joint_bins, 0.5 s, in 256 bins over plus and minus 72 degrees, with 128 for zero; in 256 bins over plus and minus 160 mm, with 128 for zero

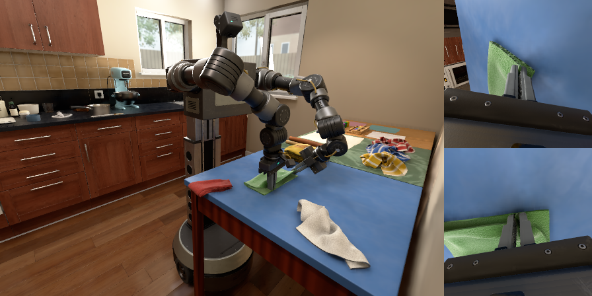R joints 96 15 -124 101 -50 1 -9, 494 -112 865, 0 11 -99, 5 -99 -11, 8. L joints 89 -5 -138 53 -60 67 64, 483 78 868, -66 -17 -73, 74 3 -67, 3. Torso joints 765. Base. Camera 905 -738 1266, -71 62 -33, 66 75 2

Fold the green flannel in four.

129 127 128 129 127 127 130 1 128 128 128 128 128 128 128 3 128 128 128 128
